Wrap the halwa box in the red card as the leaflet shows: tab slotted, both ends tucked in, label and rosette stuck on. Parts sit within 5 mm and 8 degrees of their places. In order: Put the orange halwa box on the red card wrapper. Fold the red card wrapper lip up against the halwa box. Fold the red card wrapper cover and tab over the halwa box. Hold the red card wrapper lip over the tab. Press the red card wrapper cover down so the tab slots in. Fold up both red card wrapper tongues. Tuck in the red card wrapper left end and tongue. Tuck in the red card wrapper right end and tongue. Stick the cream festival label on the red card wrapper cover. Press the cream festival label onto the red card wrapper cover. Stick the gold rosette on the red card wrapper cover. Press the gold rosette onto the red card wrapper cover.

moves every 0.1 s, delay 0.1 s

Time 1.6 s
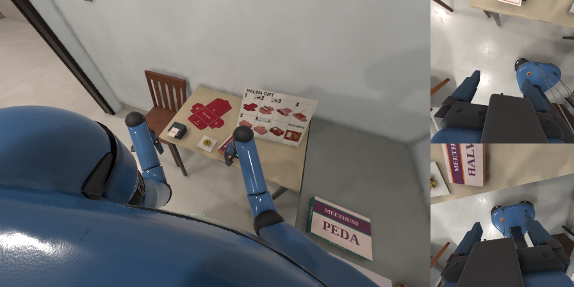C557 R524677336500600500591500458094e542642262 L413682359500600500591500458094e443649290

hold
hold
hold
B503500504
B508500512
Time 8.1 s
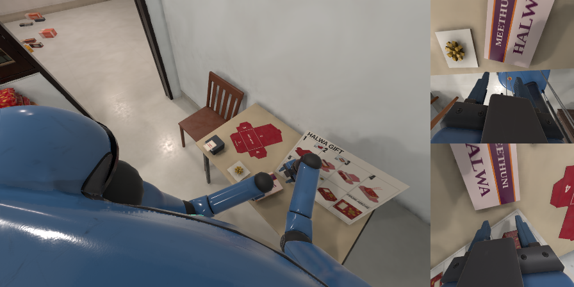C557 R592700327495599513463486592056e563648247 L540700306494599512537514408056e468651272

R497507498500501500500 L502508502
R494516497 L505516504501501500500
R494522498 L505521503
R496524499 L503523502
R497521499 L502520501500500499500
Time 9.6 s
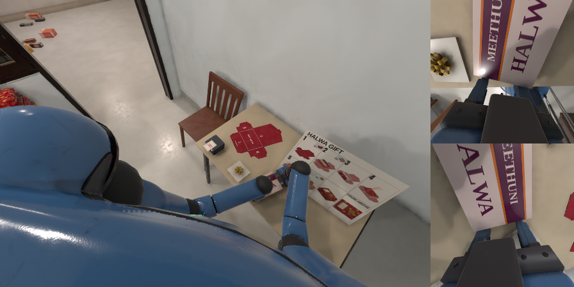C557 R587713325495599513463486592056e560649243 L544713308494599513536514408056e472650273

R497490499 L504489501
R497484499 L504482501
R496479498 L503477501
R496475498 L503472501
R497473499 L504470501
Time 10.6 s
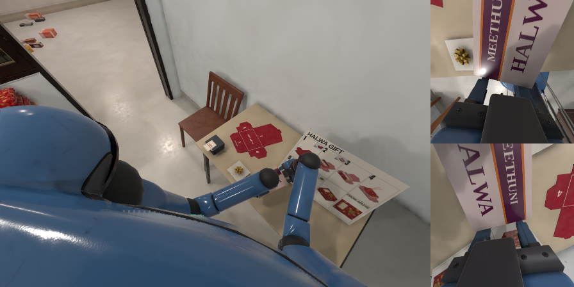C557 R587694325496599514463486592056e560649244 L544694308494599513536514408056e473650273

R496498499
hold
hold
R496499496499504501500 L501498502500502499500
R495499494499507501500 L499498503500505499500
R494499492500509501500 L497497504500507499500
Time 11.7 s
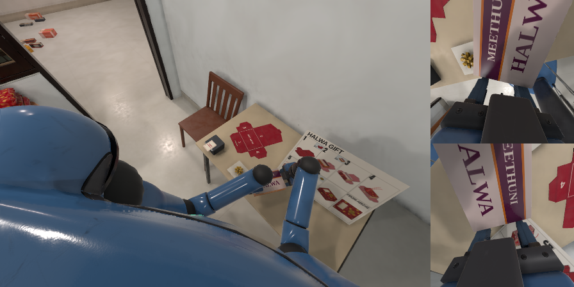C557 R585693319498599514482486597056e558651238 L539693311498599514517514402056e468651273

R490499487500514501500 L495497508500513500500
R489498487500514500500 L496497507501513499500
R488498487500515500500 L496497507501512499500
R487499487500514501500 L497497507500512499500
R487499488500514501500 L497497507500513499500
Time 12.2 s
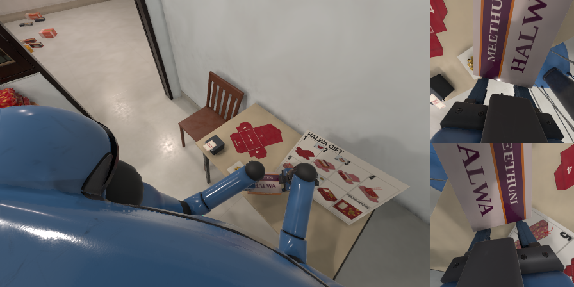C557 R581692312502599514506486599056e554652230 L534692315500599514492514401056e464652272

R487498488500514501500 L498497506501513499500
R488498489500513501500 L499497506501511499500
R488499490500512501500 L500497505500510499500
R489499492500511501500 L500498504500509499500
R490499494500509501500 L501498502500507499500
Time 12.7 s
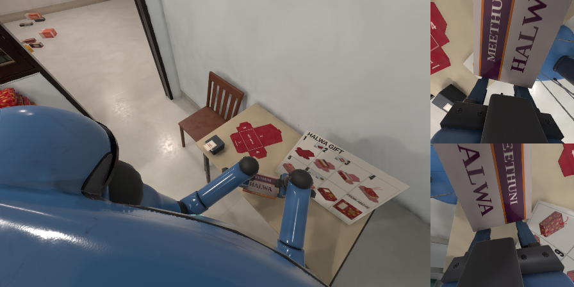C557 R576692305505599513529486595056e552652223 L531692319504599513470514406056e462652272

R492498496500507500500 L502498501500505499500
R494499498500505500500 L502498500500504499500
R495499500
hold
hold
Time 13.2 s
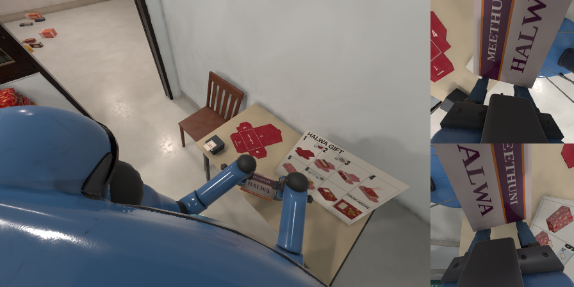C557 R573692303506599512537486592056e551652220 L530692321505599513461514409056e462652271

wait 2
B502501500
B503502500
B504502499
B505502499
B507503499
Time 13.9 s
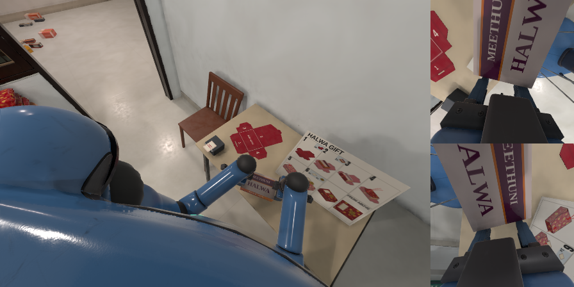C557 R573692303506599512537486592056e551652220 L530692321505599513461514409056e462652271

B508504498
B508504498
B508504498
B509505498
B509505498
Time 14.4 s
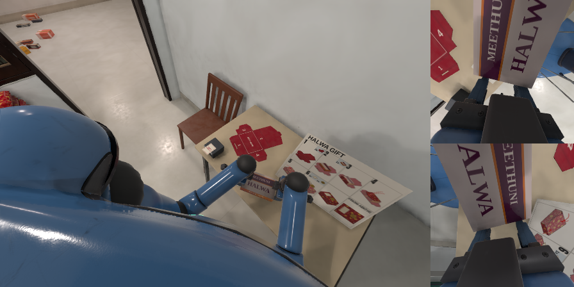C557 R573692303506599512537486592056e551652219 L530692321505599513461514409056e462652271

B509505499
B509504499
B509504498
B508504498
L504498498 B507504499
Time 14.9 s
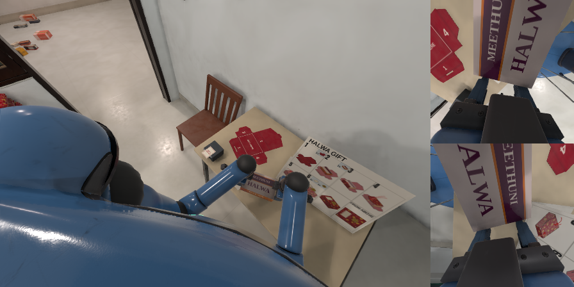C557 R573692302506599512537486592056e551652219 L530692321505599513461514409056e462652271

B507503499
B506503499
B504502499
B503501499
B502501499
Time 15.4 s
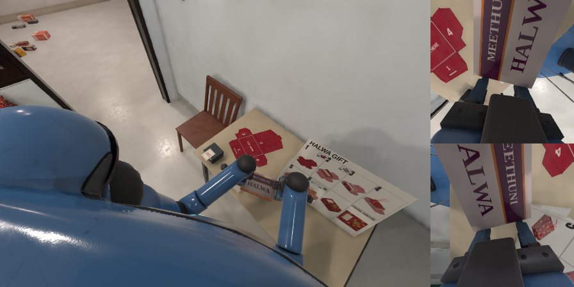C557 R573692302506599512538486592056e551652219 L530692321505599513461514409056e462652271

hold
hold
B502501500
B504502500
B505502499
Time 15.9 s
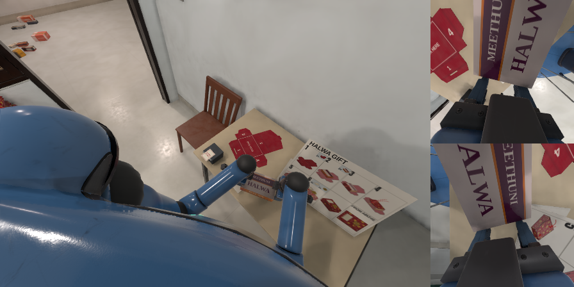C557 R573692303506599513538486592056e551652220 L530692321505599513461514409056e462652272

B505502499
B507503499
B508504498
B508504498
B508504498
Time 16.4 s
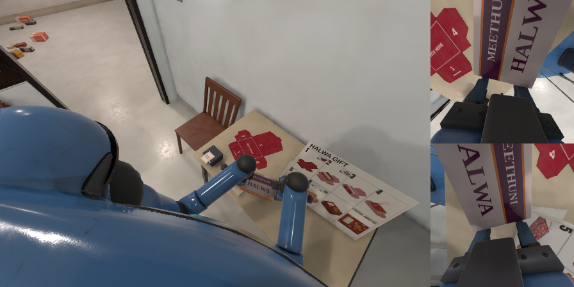C557 R573692303506599513538486592056e551652220 L530692321505599513461514409056e461652271

B509505498
B509505498
B509505499
B509504499
B509504498
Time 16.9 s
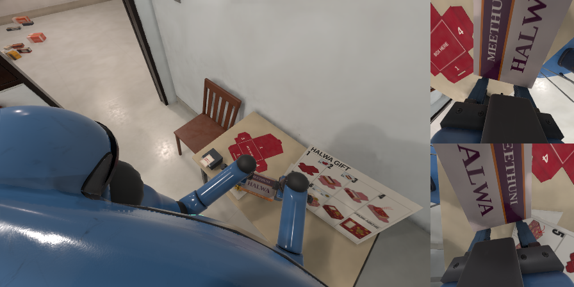C557 R573692303506599512538486592056e551652219 L530692321505599513461514409056e462652271

B508504498
B507504499
B506503499
B505502499
B504502499
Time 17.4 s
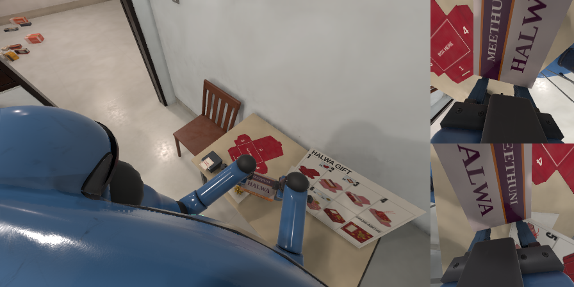C557 R573692302506599512538486592056e551652219 L530692321505599513461514409056e462652271

hold
B502501500
hold
hold
B502501499
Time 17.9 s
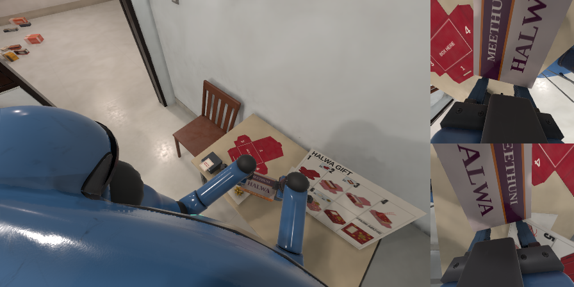C557 R573692303506599512538486592056e551652220 L530692321505599513461514409056e462652272

B504502499
B505503499
B506503499
B507503498
B507504498
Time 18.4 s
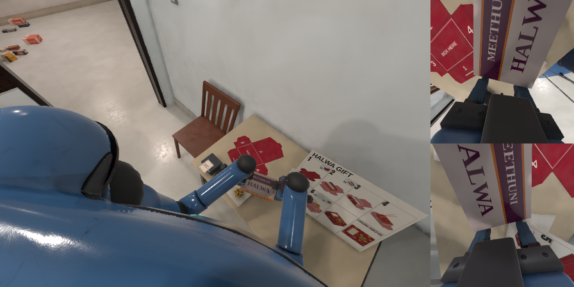C557 R573692303506599512538486592056e551652219 L530692321505599513461514409056e462652271

B508504498
B509504499
B509504499
B509505498
B509505498
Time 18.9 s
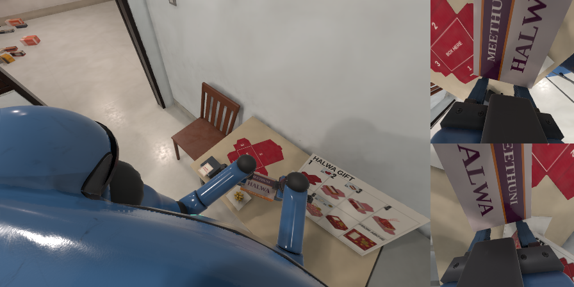C557 R573692303506599512538486592056e551652219 L530692321505599513461514409056e462652271

B509505498
B508504498
B508503498
B507503499
B506503499
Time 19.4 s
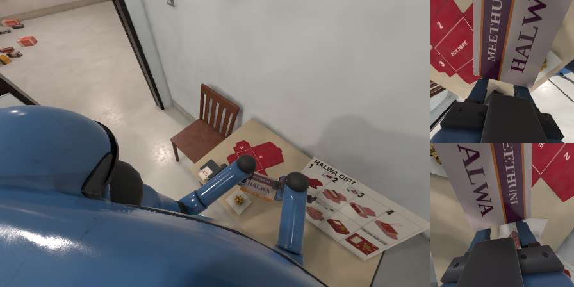C557 R573692303506599512538486592056e551652219 L530692321505599513461514409056e462652271

B505503499
B504502499
B503501500
hold
B501501500
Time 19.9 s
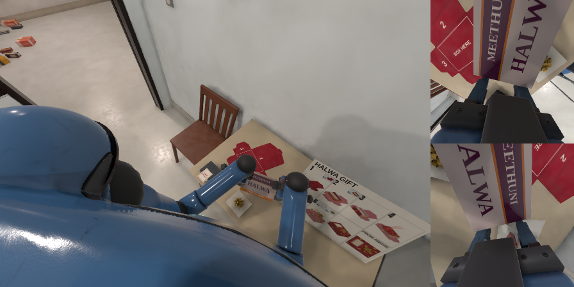C557 R574692302506599512538486592056e551652220 L530692321505599513461514409056e462652271

hold
B502501499
B504502499
B505503499
B506503499
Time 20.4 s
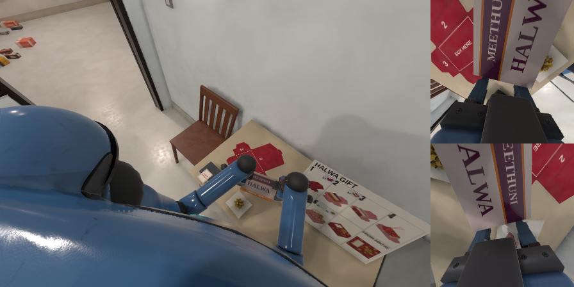C557 R573692303506599513538486592056e551652220 L530692321505599513461514409056e462652272

B507503499
B508504498
B508504498
B509504498
B509505498
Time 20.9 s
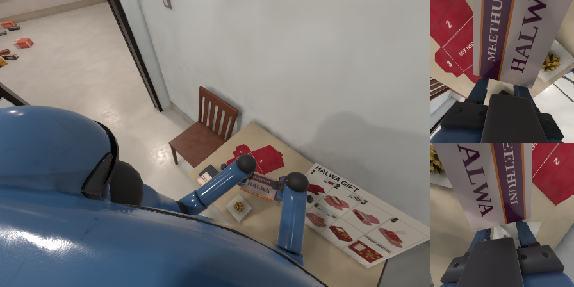C557 R573692303506599512538486592056e551652219 L530692321505599513461514409056e462652271

B509505498
B509504499
B509504499
B508504498
B507504498
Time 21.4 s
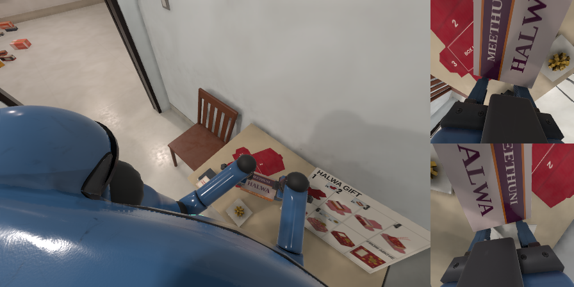C557 R573692303506599512538486592056e551652219 L530692321505599513461514409056e462652271

B507503499
B506503499
B504502499
B503502499
hold
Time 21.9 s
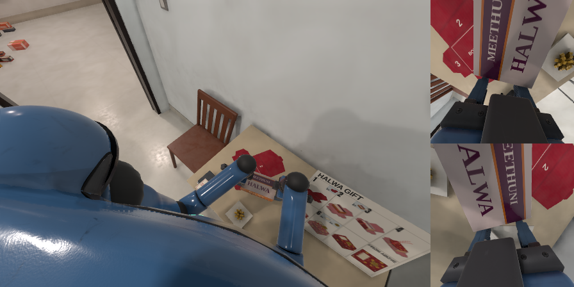C557 R573692302506599512538486592056e551652219 L530692321505599513461514409056e462652271

hold
B501500500
B503501500
B504502499
B505503499
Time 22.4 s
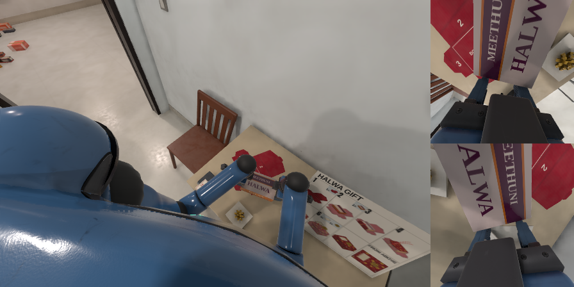C557 R573692303506599513538486592056e551652220 L530692321505599513461514409056e462652272

B507504499
B508504498
B508504498
B509504498
B509504498
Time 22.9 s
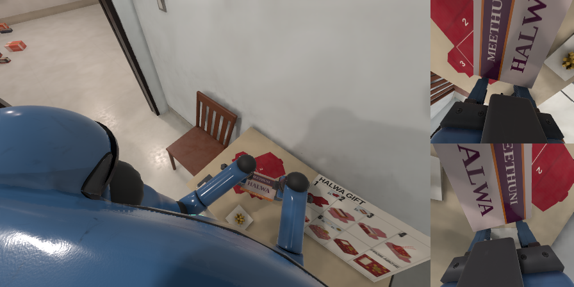C557 R573692303506599512538486592056e551652219 L530692321505599513461514409056e462652271

B509504499
B508504499
B507504498
B506504498
B506503499
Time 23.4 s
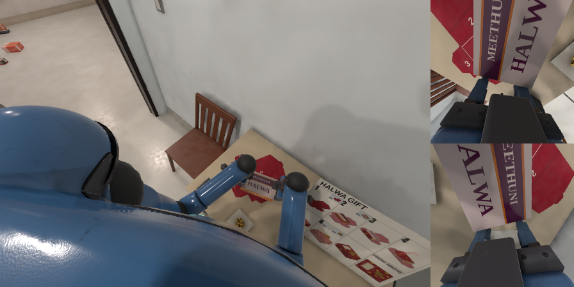C557 R573692302506599512538486592056e551652219 L530692321505599513461514409056e462652271

B504502500
B502501500
hold
hold
hold
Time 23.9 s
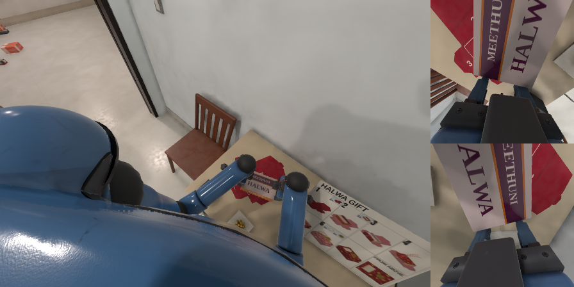C557 R573692302506599512538486592056e551652220 L530692321505599513461514409056e462652271

hold
hold
R496501502500504501500 L504500503500502499500
R494503502501507501500 L504502507500505499500
R493504502501509501500 L505503510500508499500
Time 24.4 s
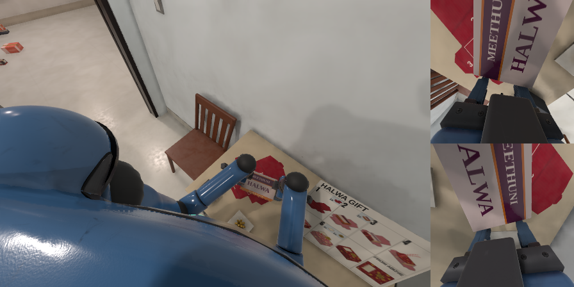C557 R573692303506599512540486590056e551652220 L530692322505599513459514410056e462652272

R492504502500511501500 L505504512500509499500
R491506503500512500500 L506505514500510499500
R490507504501513500500 L507506515500512499500
R489507504501514501500 L507507516500513499500
R489507504501514501500 L507507515500512499500
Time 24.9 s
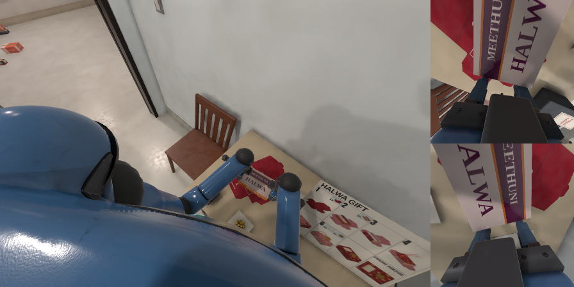C557 R570696303509599511558486581056e551652219 L532696331508599511441514420056e465651275

R489507505501514500500 L507507514500512499500
R489506505501514500500 L508506514500513499500
R488506506501514501500 L508506514500513500500
R488507507501514501500 L508507514500512500500
R488507507501514500500 L508508513499512499500
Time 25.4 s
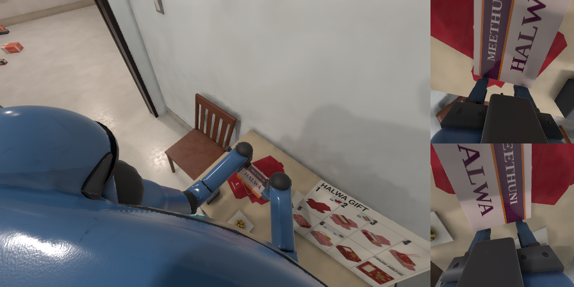C557 R565701304511599508576486564056e551652220 L535700340510599510423514437056e469650280

R488506508501514500500 L509507512499512499500
R488505508501513500500 L508506511500511500500
R489504508501512500500 L507506509500510500500
R490504507501510501500 L506506506499509499500
R492503507501508501500 L506504505499507499500
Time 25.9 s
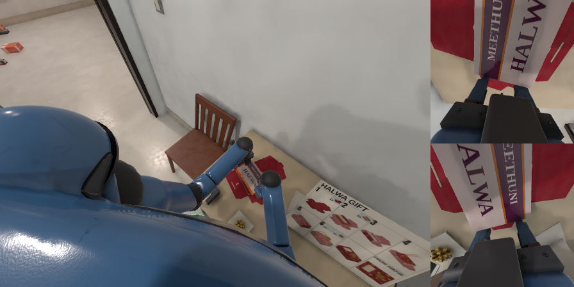C557 R559705306513599505588486546056e551652223 L538704348512599507411514456056e474648286

R494501507501507500500 L504503503500505500500
R495500506502505500500 L503501501500503500500
L502501498
L502500496499500500500
hold
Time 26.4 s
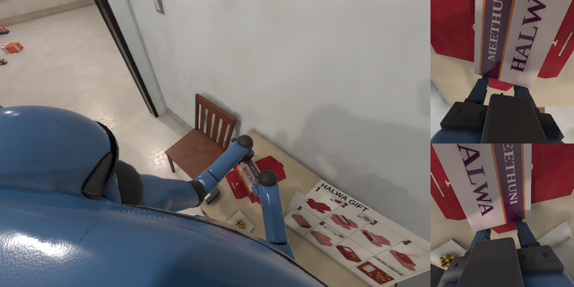C557 R557706307513599505591486539056e551652224 L539706350513599506408514463056e476647289

hold
R499507506 L501508497
R499515507 L500516498
R499514506 L500517498
R499509505 L501512497499499500500
R499504504 L501506497
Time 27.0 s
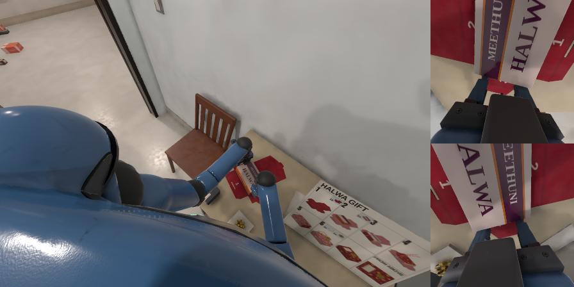C557 R557712307513599505591486539056e551652225 L539711351513599506408514462056e476646290

R500501502
R500500500 L500500498
R501499498 L499500500
R502499496 L498499504
R501499492500500500480 L497498506499499499460
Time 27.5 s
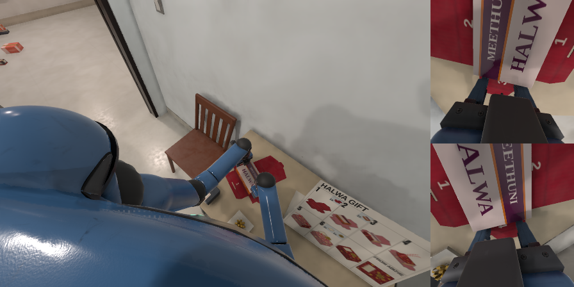C557 R557713307513599506591486538056e551652224 L539713351513599505409514462056e476646290

R490498489499500501500 L496492506496500497460
R477495486499500502500 L495485506493502496460
R466493481498500503500 L493479507489502494460
R459492480498500504500 L493476506486503492467
R455494493498500504500 L496478501485503491500
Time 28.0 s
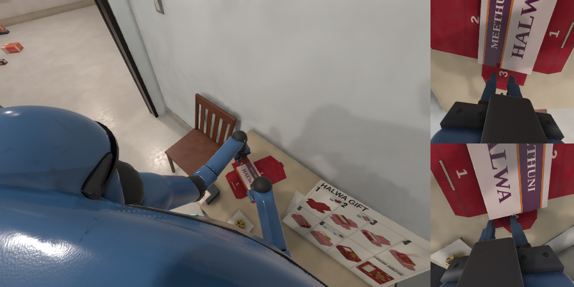C557 R549711300510599504592489539036e551652219 L536707354519598495409516462019e476645295

R454497509499500504500 L499484494484503491500
R458500524499500503500 L504491488484503492500
R464502535 L507496483484504492500
R473504541 L508497481484504492500
R481506541499500502500 L507497481484504492500
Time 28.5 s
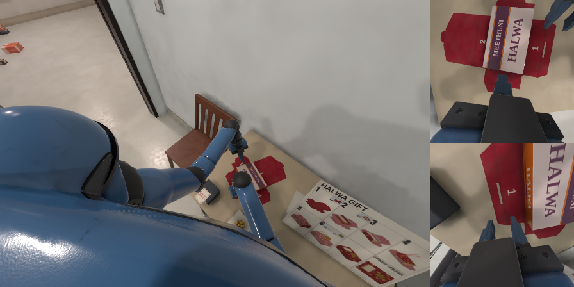C557 R526710307506600502592494539036e548652230 L537699350533588465409519462000e476642303

R489510530 L506501483486503493500
R495512516 L505508486489502494500
R499510506501500500500 L503512492493501496500
R500506502 L501514497
L500509499
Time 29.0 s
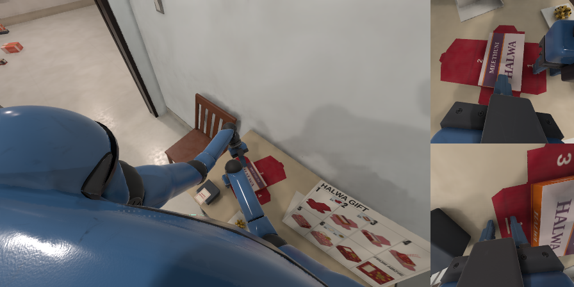C557 R520715320504600501592496539036e543649244 L540702342540573445410521462000e478639308

hold
hold
R504502501 L500505500
R507501502
R508501502
